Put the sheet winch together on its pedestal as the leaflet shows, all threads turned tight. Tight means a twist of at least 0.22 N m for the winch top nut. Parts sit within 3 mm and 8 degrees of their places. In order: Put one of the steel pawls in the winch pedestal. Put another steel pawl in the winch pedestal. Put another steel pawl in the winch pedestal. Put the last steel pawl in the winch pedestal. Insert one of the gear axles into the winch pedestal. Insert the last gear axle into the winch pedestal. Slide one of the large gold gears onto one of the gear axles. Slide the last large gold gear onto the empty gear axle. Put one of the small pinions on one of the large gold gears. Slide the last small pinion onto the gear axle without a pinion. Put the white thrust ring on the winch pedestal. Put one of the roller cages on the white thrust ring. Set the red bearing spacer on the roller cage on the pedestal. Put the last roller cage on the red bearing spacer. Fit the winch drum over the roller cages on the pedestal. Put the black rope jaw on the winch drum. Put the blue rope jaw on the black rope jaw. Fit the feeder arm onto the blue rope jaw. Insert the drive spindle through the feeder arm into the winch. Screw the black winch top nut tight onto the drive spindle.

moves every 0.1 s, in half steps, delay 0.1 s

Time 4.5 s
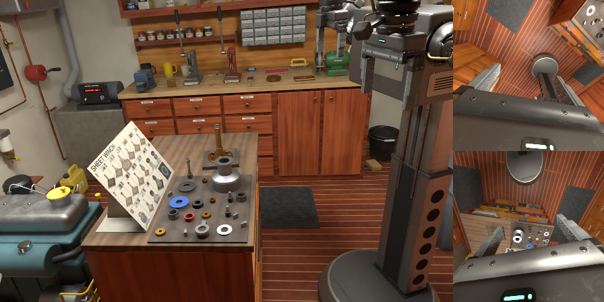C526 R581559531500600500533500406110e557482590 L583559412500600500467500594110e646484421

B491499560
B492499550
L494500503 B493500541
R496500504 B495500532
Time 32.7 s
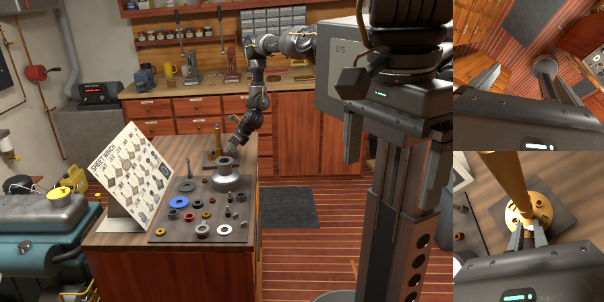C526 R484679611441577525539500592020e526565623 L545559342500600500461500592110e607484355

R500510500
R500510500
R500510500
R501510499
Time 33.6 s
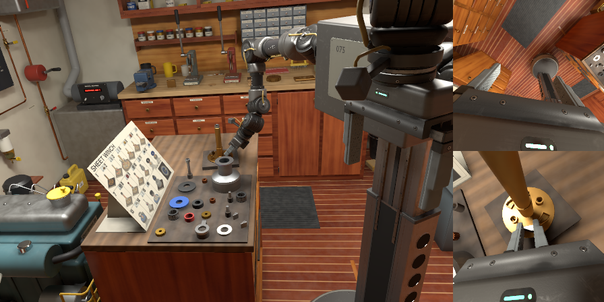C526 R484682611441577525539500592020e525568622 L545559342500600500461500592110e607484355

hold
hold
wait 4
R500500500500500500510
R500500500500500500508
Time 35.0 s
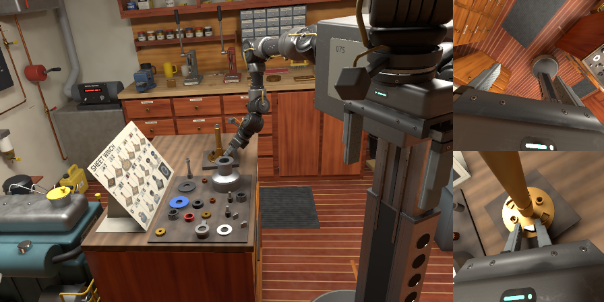C526 R484682610441577525539500592028e525568622 L545559342500600500461500592110e607484355

R501462499500504500500
R505438485497512494500
R508426468493520487504
R508434456491524484500
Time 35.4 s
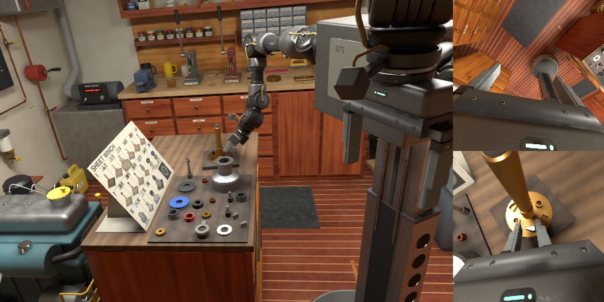C526 R485672609445579527544500590028e530558626 L545559342500600500461500592110e607484355

R510452452489526486500
R510464455490526487500
R507468452492526486500
R509470442488530484500
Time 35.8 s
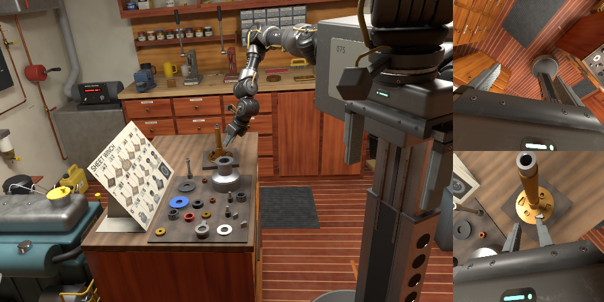C526 R487661597460587530561501579032e527557625 L545559342500600500461500592110e607484355

R511474432486532483500
R514476421485536484500
R516478409482540484500e418526442
R516484397479544481500e414508435
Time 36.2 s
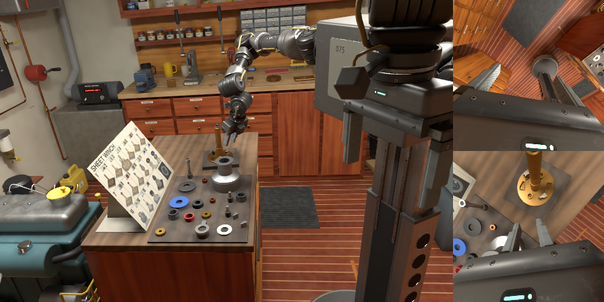C526 R490656584475593528577502564032e513563616 L545559342500600500461500592110e607484355

R518488387477546481500e414488432
R518492382475546485500e424480437
R516496377472548488500e437480439
R515502376471548489500e445480442
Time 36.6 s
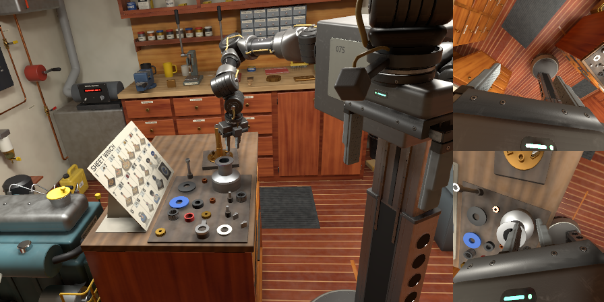C526 R493654560493598516593501536032e497560602 L545560342500600500461500592110e607484355

R515506376469546493500e456490451
R512510376468546495500e469510458
R512514376468546498500e477534464
R511518377467546500500e479540460
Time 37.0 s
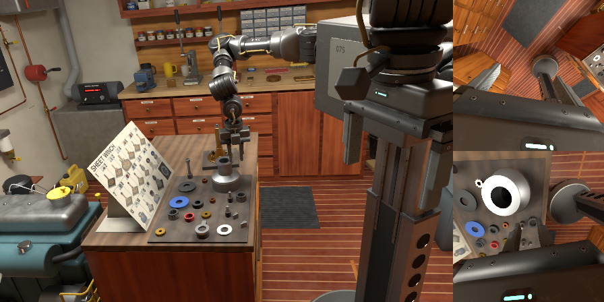C526 R496655535499600495600501502032e490562592 L545560342500600500461500592110e607484355

R509524379467546503500
R507528379467546506500
R506534384470546509500
R505540386470546512500
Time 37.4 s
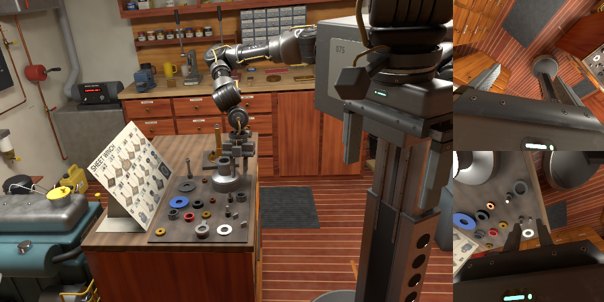C526 R498660510491596475595501469032e485573581 L545559342500600500461500592110e607484355

R503550395471544513500
R501556408474542513500e513592452
R502558432481534512500e524588467
R503554456487522510500e530572488
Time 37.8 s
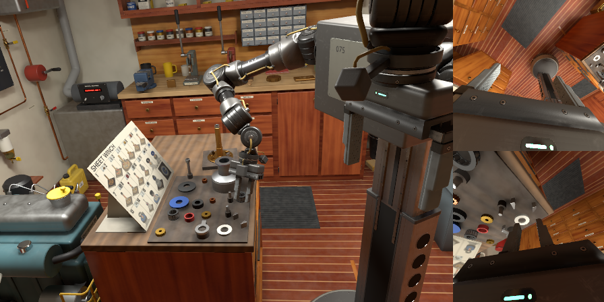C526 R499671489474589463581500442032e487591570 L545559342500600500461500592110e607484355

R502544479
R502530493497504503500
hold
R500506500
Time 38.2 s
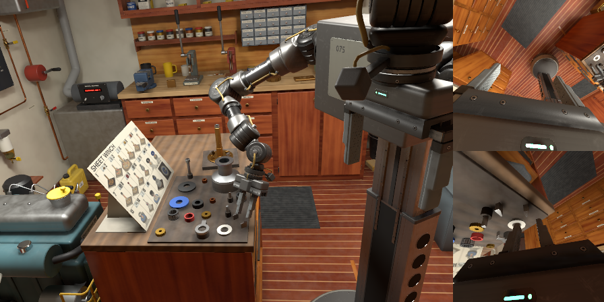C526 R499679485468587462577500436032e491598570 L545559342500600500461500592110e607484355

hold
hold
hold
hold
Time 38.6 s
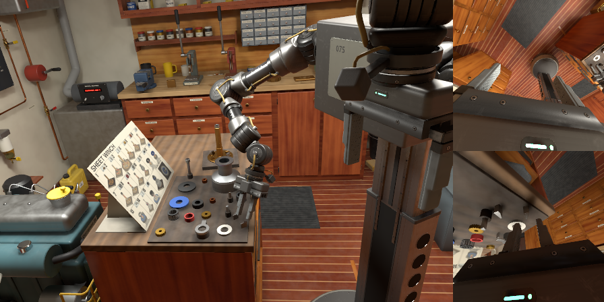C526 R499679485468587462577500436032e491598570 L545559342500600500461500592110e607484355

hold
R500512500
R500522500
R501528499
R500528500
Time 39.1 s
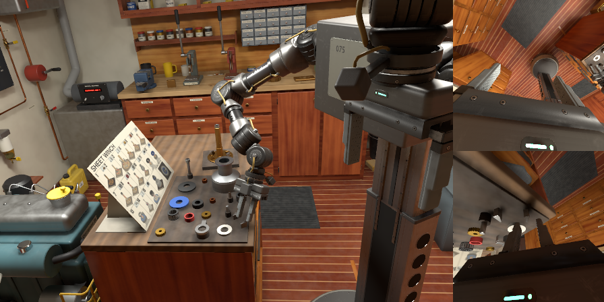C526 R499683485468587462577500436032e492600570 L545559342500600500461500592110e607484355

R500522500
R500512500
R503506500
R501502501
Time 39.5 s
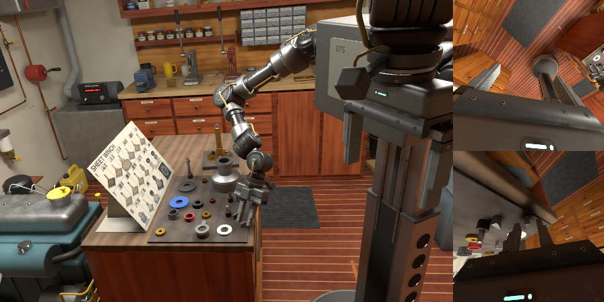C526 R499687485468587462577500436032e494602570 L545559342500600500461500592110e607484355

hold
R500498500500500500475
hold
hold
hold
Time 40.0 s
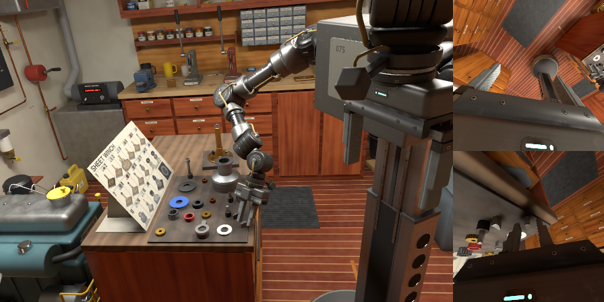C526 R499686485468587462577500436021e494602570 L545559342500600500461500592110e607484355

R500500500
hold
R500498500
R499484501500500500496
R498464507500498500500
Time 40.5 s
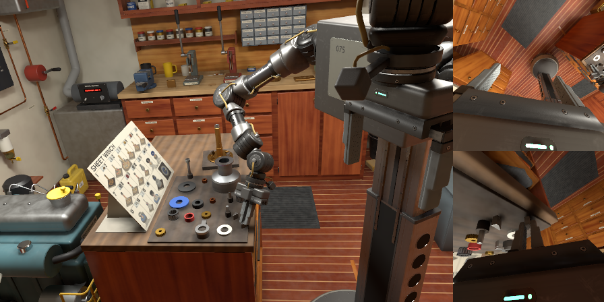C526 R499686485468587462577500436010e493601570 L545559342500600500461500592110e607484355

R498440527500490500500e486454535
R496424551500482500500e490430562
R495424573500476500500e504418589
R494432588500474500500e524416607
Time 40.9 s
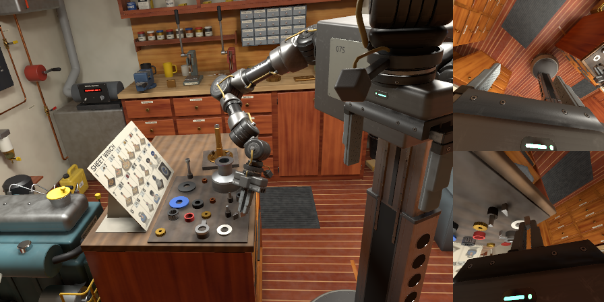C526 R498673492471587459582500443010e492588583 L545560342500600500461500592110e607484355

R493442597500474500500
R490448600500474500500
R491452602499474499500
R491456602499474499500
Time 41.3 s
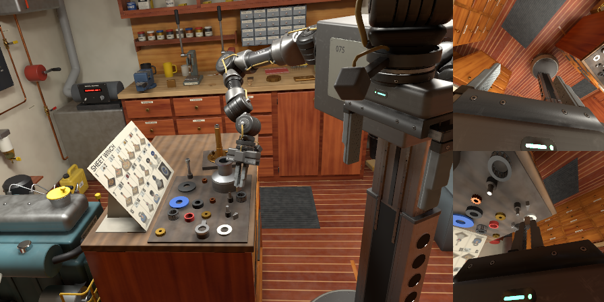C526 R496661513480587454592500460010e504572606 L545559342500600500461500592110e607484355

R491460604500474500500
R491466604500476500500
R491468607500476500500
R488470610500474500500
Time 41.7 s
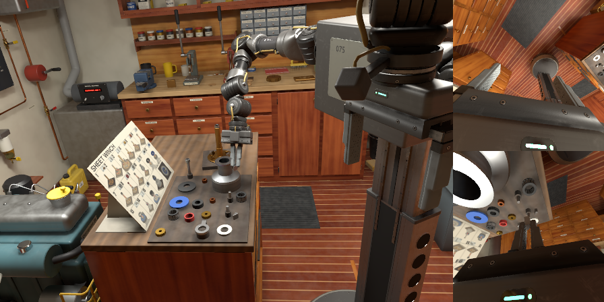C526 R494653535489586451597500478010e521559622 L545559342500600500461500592110e607484355

R491472610501474499500
R490474609501476499500
R490478609500476500500
R490482611500474500500e536490515
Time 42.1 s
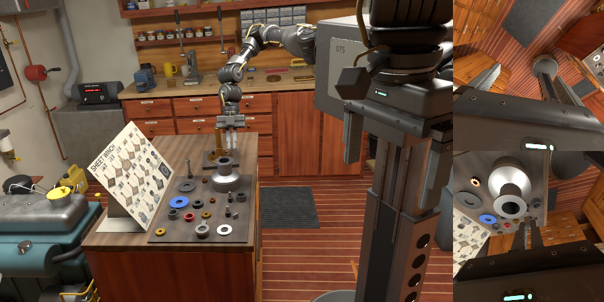C526 R492647559498587450600500496010e534552628 L545559342500600500461500592110e607484355

R491486613501474499500
R491488610500474500500
R491492613500474500500
R489498614501474499500
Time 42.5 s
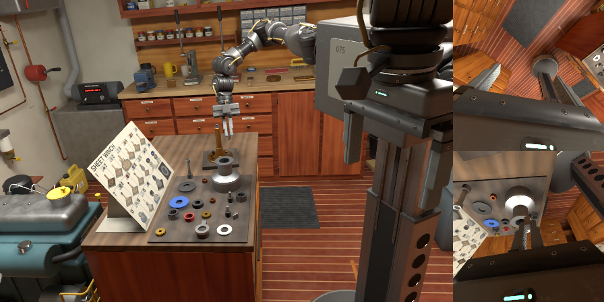C526 R489643583507586450599500515010e537551629 L545559342500600500461500592110e607484355

R488506613503472500500
R488514610503470500500
R490526603501470499500
R493538589501474499500
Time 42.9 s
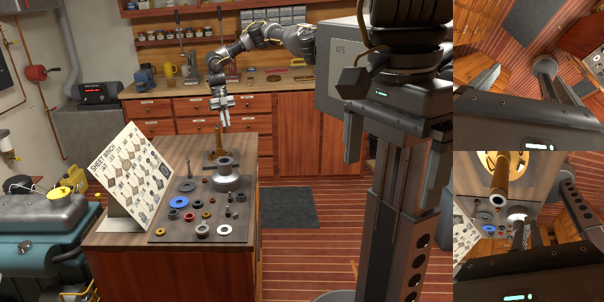C526 R487644607517586452594501534010e527555625 L545559342500600500461500592110e607484355

R495554562501482499500e424548454
R496568537503488500500e438542460
R495584518e453546465
R501598507
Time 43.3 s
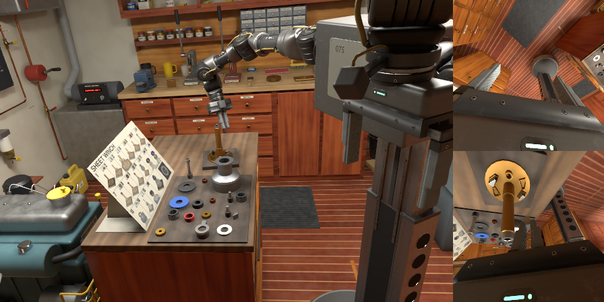C526 R485656618522586455589501545010e513565616 L545559342500600500461500592110e607484355

R503594500
R501582501
R499558501
R499538501
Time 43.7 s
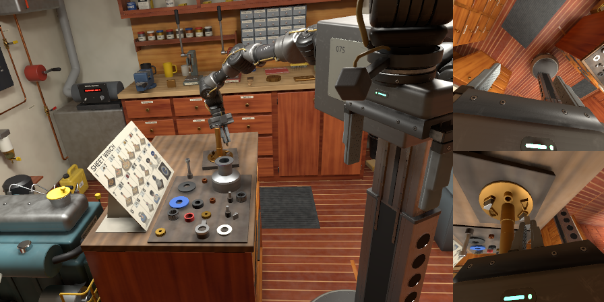C526 R486675619523586455589500545010e509577609 L545559342500600500461500592110e607484355

R500518500
hold
hold
hold
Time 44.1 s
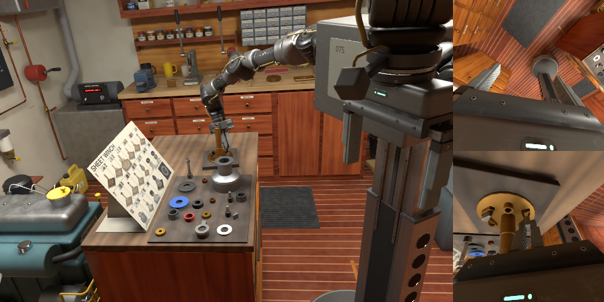C526 R486678619522587456589500545010e509580608 L545559342500600500461500592110e607484355

hold
hold
hold
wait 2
R499502499
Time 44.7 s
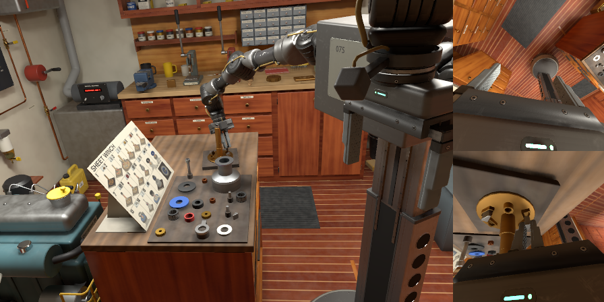C526 R486678619522587456589500545010e509580608 L545559342500600500461500592110e607484355

R499506499
R500508500
R500510500
R500510500
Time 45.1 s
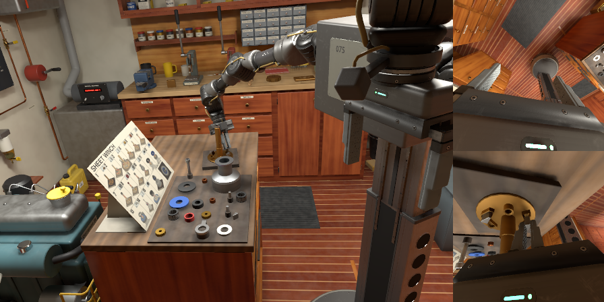C526 R485680619522587455589500545010e508581607 L545559342500600500461500592110e607484355

R500510500
R500512500
R500512500
hold
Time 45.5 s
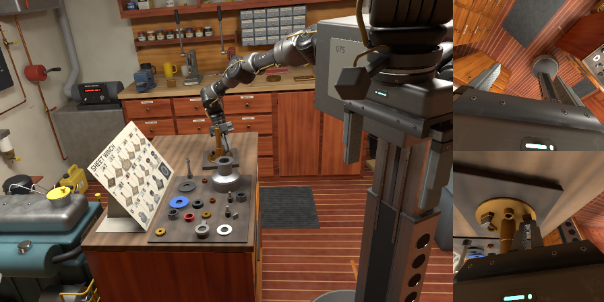C526 R485682619522587455589500545010e508584605 L545559342500600500461500592110e607484355

hold
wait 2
R501504499500500500510
R501504499500500500508
hold
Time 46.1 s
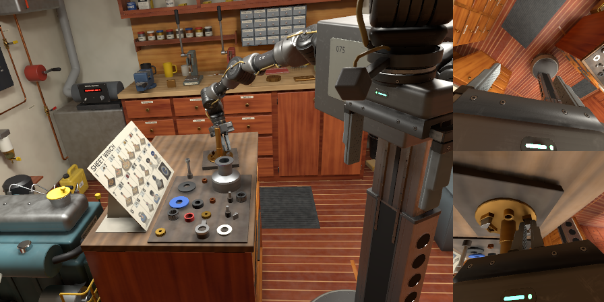C526 R485682619522587455589501545013e508584605 L545559342500600500461500592110e607484355

hold
hold
hold
R500490500
R500474500
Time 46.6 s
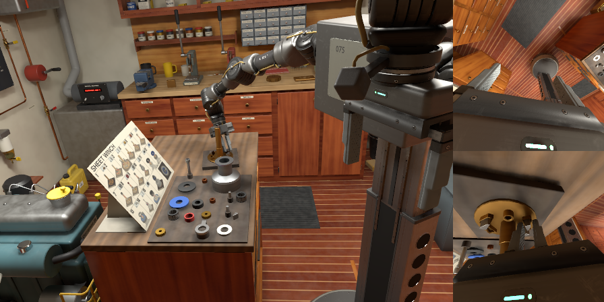C526 R486682619522587455589500545018e508584605 L545559342500600500461500592110e607484355

R500450500
R500424500
R500402500
R501398499
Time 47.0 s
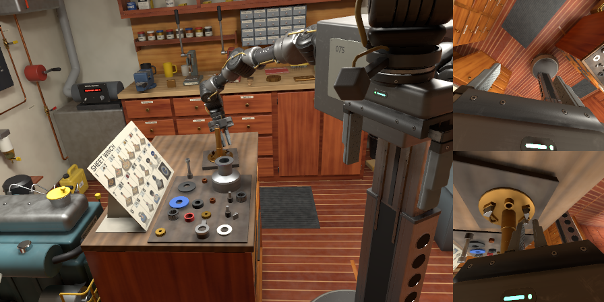C526 R485670619522587456589500545018e511570613 L545559342500600500461500592110e607484355

R505406490503494500500
R505420476508482503500
R507440458513468507500
R508456438518456513500
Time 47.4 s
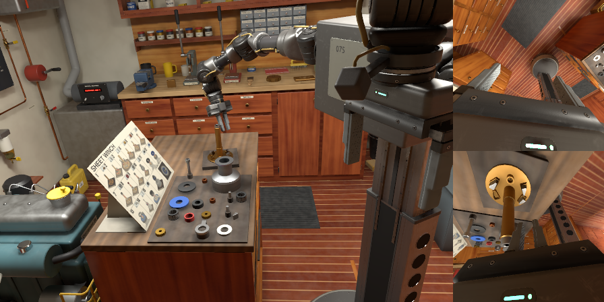C526 R486652616523589462585500553018e521558621 L545559342500600500461500592110e607484355

R507466422522448518514
R504476408521444522500
R503488398519442523500
R503496393516442526500
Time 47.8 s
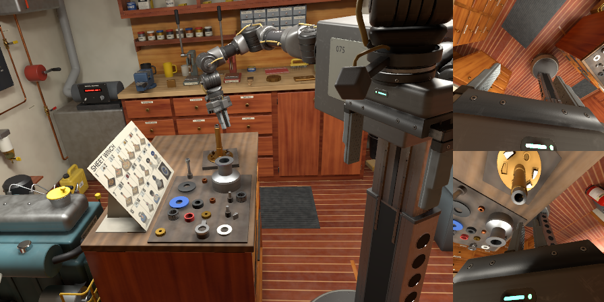C526 R487645599520597485559500581028e526554624 L545559342500600500461500592110e607484355

R502502391513444529500
R503508390510446529500
R503512390506448527500
R502514388503448527500
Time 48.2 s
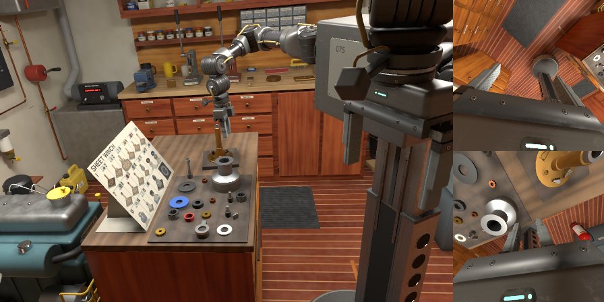C526 R488646573500600500518500598032e518556620 L545559342500600500461500592110e607484355

R501518387502448528500e435522457
R501522387499448528500e432524448
R501522387496448528500e437532447
R503526387492448527500e448540445
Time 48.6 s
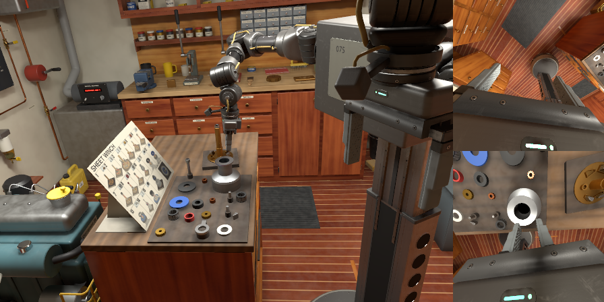C526 R488650552482598498484499599032e504562609 L545559342500600500461500592110e607484355

R503530387489450527500e458546446
R505534388488450528500
R506536387485450525500
R508542388484448524500
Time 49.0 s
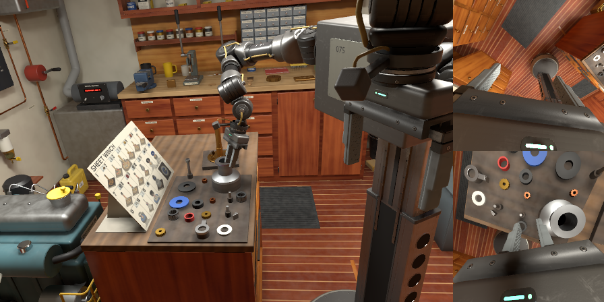C526 R490657528467593481449500586032e498574599 L545560342500600500461500592110e607484355

R506548393482448522500
R504554403478450521500
R503558412477454519500
R501558436481464515500e524558488
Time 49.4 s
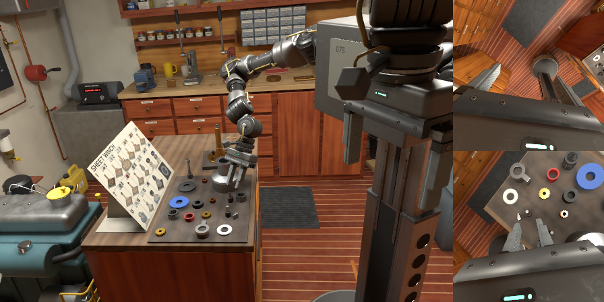C526 R492668506466584457422501562032e504590598 L545559342500600500461500592110e607484355

R498554458487476510500e512542483
R498544477493486507500e509530486
R499532493
hold
